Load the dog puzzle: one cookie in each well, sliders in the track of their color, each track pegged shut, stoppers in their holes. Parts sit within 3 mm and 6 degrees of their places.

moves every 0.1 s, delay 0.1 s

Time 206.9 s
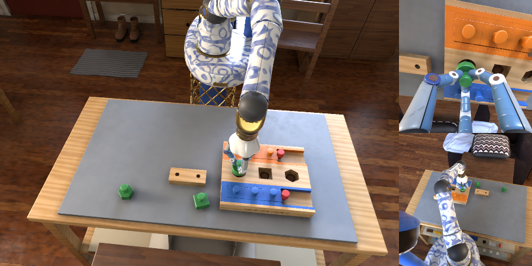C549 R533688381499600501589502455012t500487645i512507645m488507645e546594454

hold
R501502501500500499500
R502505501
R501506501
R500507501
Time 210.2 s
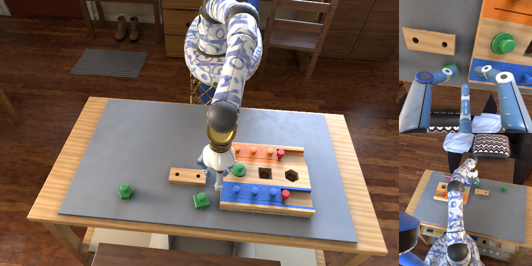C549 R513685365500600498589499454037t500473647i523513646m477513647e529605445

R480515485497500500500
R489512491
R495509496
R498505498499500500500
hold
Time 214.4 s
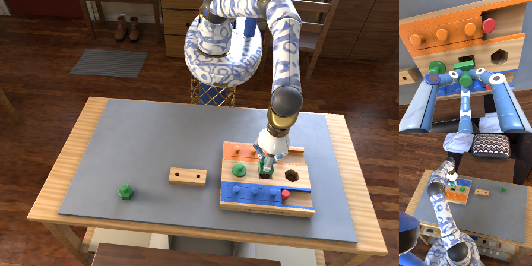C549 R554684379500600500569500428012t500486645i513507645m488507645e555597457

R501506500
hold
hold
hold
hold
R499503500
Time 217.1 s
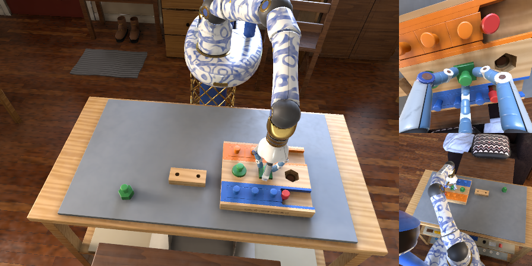C549 R555693379500600500566500425032t500476646i521512646m479512646e556602455

R500491500m498501500
R500485500t500499500
R497481500
R489478499
R478479498499501500500
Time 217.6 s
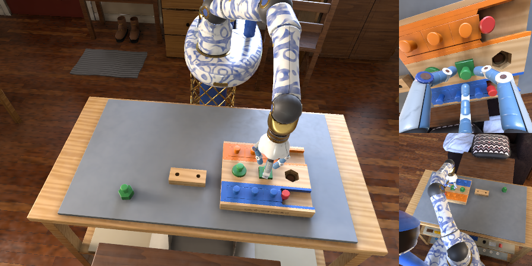C549 R555688379500600500566500425037t500473647i523513647m477513646e555599456

R463485496498501501500e489489500
R452492495498501501500e485493496
R447498494498502501500
R446502495498502501500
R447504495498501502500
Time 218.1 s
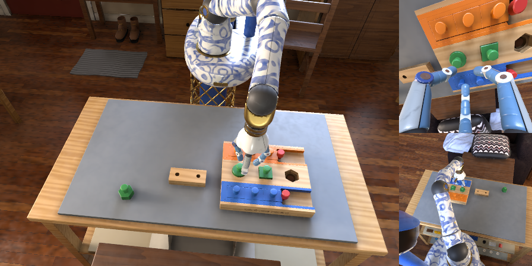C549 R532682376499600497564498424038t500473647i523513647m477513646e546593454

R447504495498501502500
R447504494497502501500e477504491
R447503494497502501500e477505491
R448503495498501502500e475506491
R447504495498501501500e472507492
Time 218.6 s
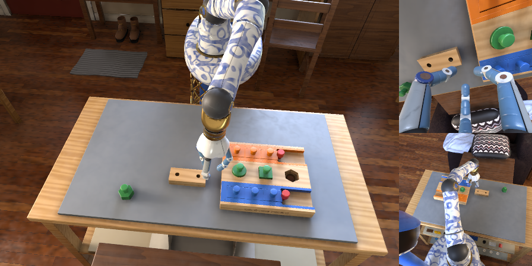C549 R507684373497600493563497422038t500473647i523513647m477513646e535595450

R447504494497501501500
R447504494497501501500
R447504494497502501500
R447504495497502502500
R447504495497501502500
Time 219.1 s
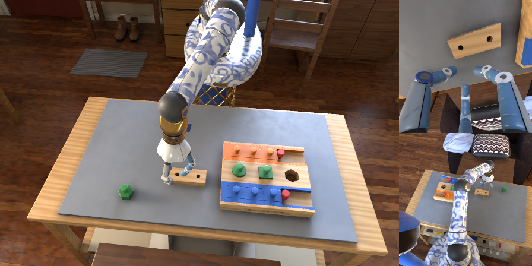C549 R480686370496599490561494421038t500473647i523513647m477513646e519600446

R448503494497501501500
R448504494497502501500
R450506495497502501500
R460508496497501501500
R470509497497501501500
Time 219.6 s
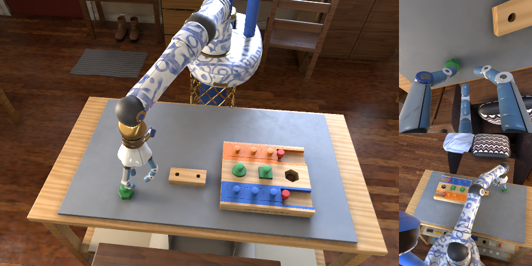C549 R453688367493599486559492420038t500473647i523513647m477513646e499611444

R483509498
R492508498498501501500
R497504499
hold
hold
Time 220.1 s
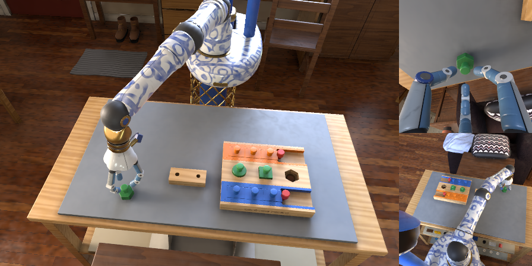C549 R444692365492598483558490419038t500473647i523513647m477513646e491617444

hold
hold
R500505500
R499511500t500502500i499499500m501499500
R499515499t500504499i495497499m504498499
R500516499t500502500i498499500m501499500
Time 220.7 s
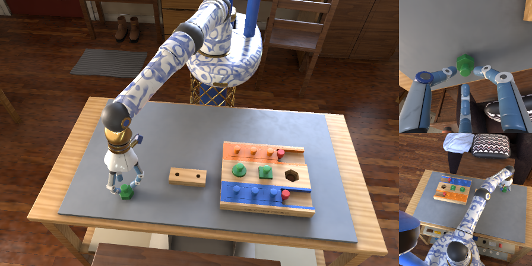C549 R444694365492598482558490419037t500473647i523513647m477513646e491618444

R500513500t500507500i494497500m505497500
R500509500t500511500i491495500m509495500
R500503500t500511500m510495500
Rt500507497i491495496m508496496
Rt500510493i484491489m517491489
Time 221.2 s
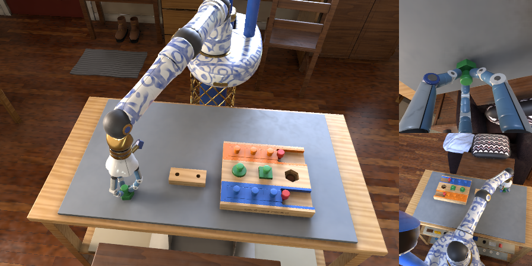C549 R444700365492598482558490419018t500485647i514508647m484509647e491621444

Rt500517489i476486482m524486482
Ri478487484m523488484
Rm521490487
hold
Ri480486486
hold
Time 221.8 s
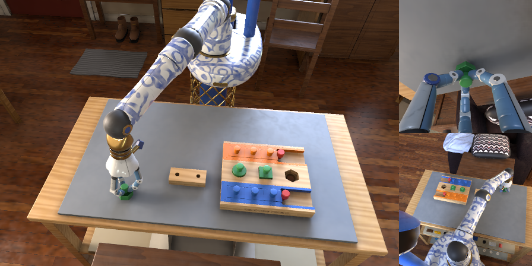C549 R444700365492598482558490419012t500487644i512508644m487507644e491621444

R500495500e503499499
R501488500e504496498
R506482500501499500500
R512479501501498500500
R526478502502497499500
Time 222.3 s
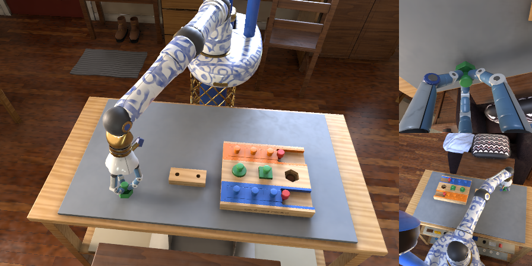C549 R444696365492598483558491419012t500487644i512507645m487507644e492619444

R540480504502496499500
R550484504502496500500
R554488505503496500500
R555491504503496499500
R555492504503496499500e538483506
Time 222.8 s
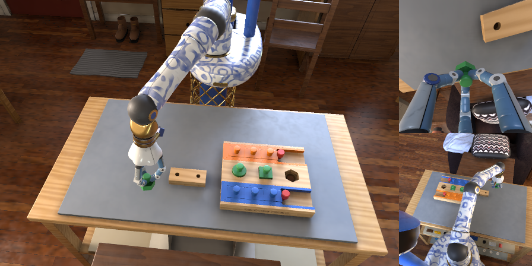C549 R465687367494599485563492423012t500487644i512507645m487507644e509604444

R556492504503496499500i479485485m520490487e538487506
R557492504503496499500
R556493505502497499500
R555493505502497499500
R556492505502496499500
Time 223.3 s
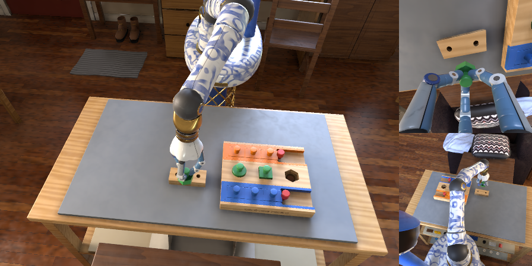C549 R494683370496599488568494427012t500487644i512507645m487507644e528595448

R556492504503496500500
R556492504503496499500e528498509
R557492504502496499500
R555493504502496499500
R556493505502496499500
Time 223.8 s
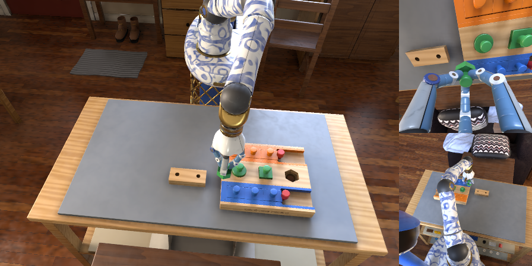C549 R524679373497600492573496432012t500487644i512507645m487507644e543592454

R556493504502496499500
R556494504502496499500
R555497504502496499500e519510504
R555501505502496498500e519513503
R555508505502496498500
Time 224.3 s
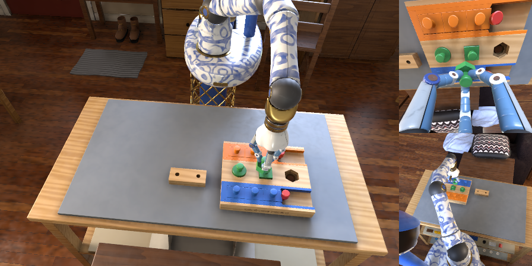C549 R556676376499600495578498438012t500487644i512507645m487507644e556595458

R550515504502496499500
R537522502502496499500m519490488
R522525501501496498500
R510521501501497498500
R504513500501498499500
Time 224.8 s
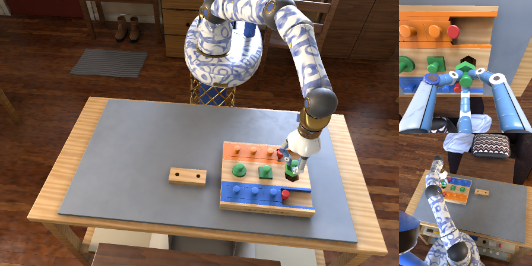C549 R575685377501600498582499443012t500487644i512507645m487507644e560604457

R501506500
R500502500i479484484
hold
hold
hold
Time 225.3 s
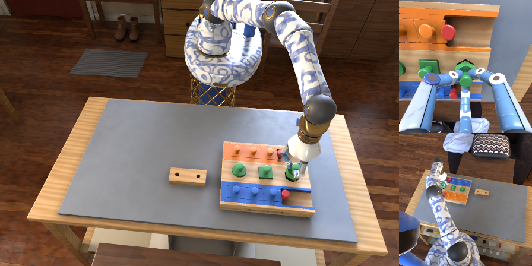C549 R576688378501600499583499445012t500487644i512506645m487507644e560606456

R500503500500501500500
R500506500501503501500
R500507499
R500507499
R500509500
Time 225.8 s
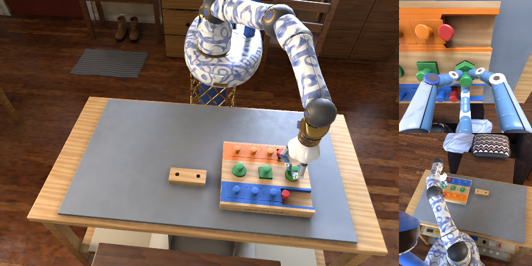C549 R576691377500600500582500442012t500487644i512506645m487507644e560608455

R500510501
R500507500
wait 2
Rt501512493i484488489m514492492
R500500500t500504498i494496497m505497498
R500499500t500499500i501500500m499500500
Rt500499500i501501500m499501500
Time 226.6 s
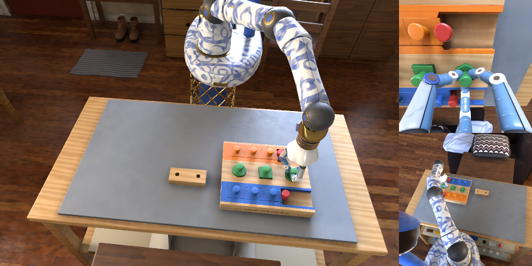C549 R576694377501600500582500442014t500485645i513506645m487507645e560610454

Rt500499500i501501500m499501500
Rt500498500i501501500m499501500
R500499500t500495500i505503500m496503500
Rt500493501i506504501m494504501
Rt500494501
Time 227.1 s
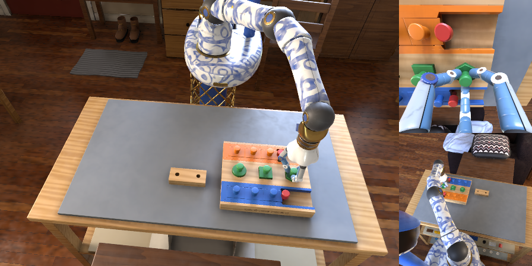C549 R576694377500600500582500442020t500482645i516508645m484508645e560610454

R500499500t500495501i504503501m496503501
R500496500t500496501i503503501m496503501
R499492500m497502501
R499486501i502501500
R500481501t500497500i503502500m497502500
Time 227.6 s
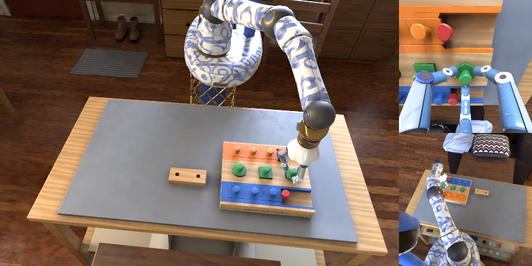C549 R576692377500600500582500442036t500474646i522513647m477513646e560609455

R500474502t500491500i508504500m492504500
R498468506t500486500i512507500m488507500
R495461513t500487500i512507500m488507500e504471515
R493458521e506464522
R490460528i504502500
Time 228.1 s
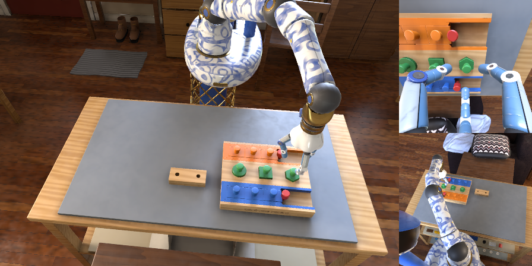C549 R575678380501600500582499442062t500460647i533519647m466519647e560599459

R488465532m499501500
R489472529
R492478523
R494485516
R497491510
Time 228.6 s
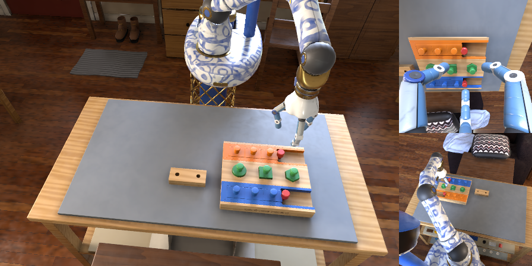C549 R570661394501600499582499442070t500457647i537521647m463522646e560580473

hold
R499499501
hold
hold
hold
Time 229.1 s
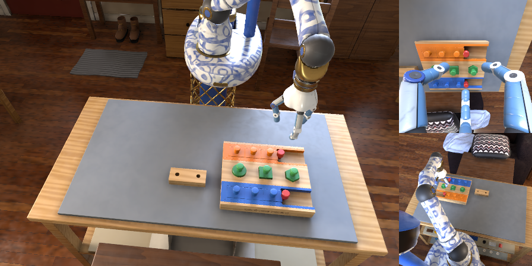C549 R569658396500600500582500442070t500457647i537521647m463522646e560578475

hold
hold
hold
hold
hold
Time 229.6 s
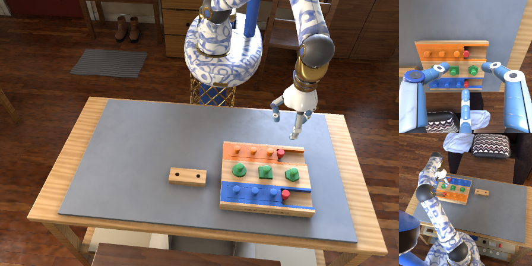C549 R569659396500600500582500442070t500457647i537521647m463522646e560578475

done
